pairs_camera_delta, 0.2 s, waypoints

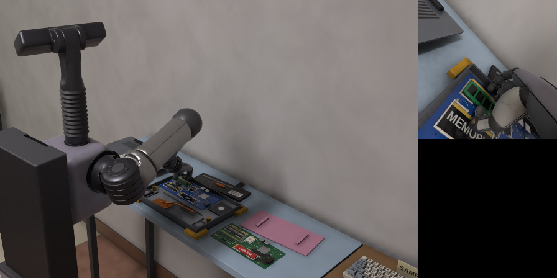R -100 164 1936, -2 84 55, 71 -37 60, 21, tips 14 16 91, 13 63 92, 5 36 57, -8 35 51. Base. Camera 991, 3 -90 -43

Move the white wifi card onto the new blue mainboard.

position x=+0 y=-4 z=-2 rotation rx=-0.1 ry=-0.3 rz=+0.4 grip=+1 thumb thumb_x=+0 thumb_y=+0 thumb_z=+0 index index_x=+0 index_y=+0 index_z=-1 middle middle_x=+0 middle_y=+0 middle_z=+2 ring ring_x=+0 ring_y=-1 ring_z=+2 | base forward=+0 left=+0 turn_left=+0.0
